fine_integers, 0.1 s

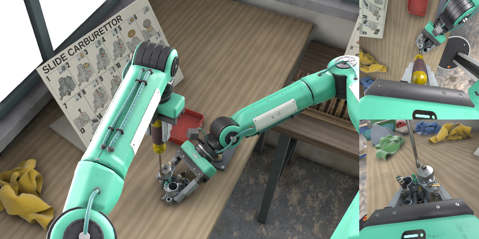R 561 -59 20, 26 85 -46, 96 -29 -1, 75. L 575 -43 256, -1 4 -100, -98 -20 0, 31. Base. Camera 139 433 1053, 40 -51 -76, -79 -61 -1
56064,-5946,2037,-18215,-13363,-10921,7495,57515,-4251,25628,-24097,19766,473,3073,0,0,0

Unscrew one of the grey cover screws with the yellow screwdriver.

56077,-5952,2029,-18223,-13405,-10958,6539,57461,-4246,25638,-28120,13616,575,0,-6,17,1
